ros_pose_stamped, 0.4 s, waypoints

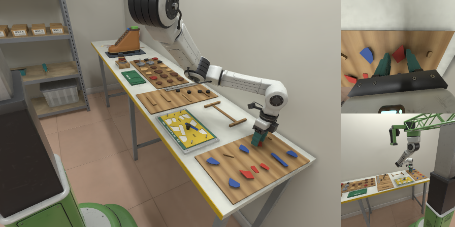R 730 -229 882, 0 0 -100, 100 6 0, 44. Base. Camera 20 -512 1450, 50 66 -57, 82 -57 5
pose: {position: {x: 0.7302, y: -0.2292, z: 0.8819}, orientation: {x: -0.685, y: -0.728, z: 0.001, w: 0.001}}
gripper: {position: 0.0435}
base: {forward: 0.0000, left: 0.0000, turn_left: 0.000}

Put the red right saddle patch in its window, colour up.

pose: {position: {x: 0.7307, y: -0.2288, z: 0.8791}, orientation: {x: -0.685, y: -0.728, z: 0.001, w: 0.001}}
gripper: {position: 0.0285}
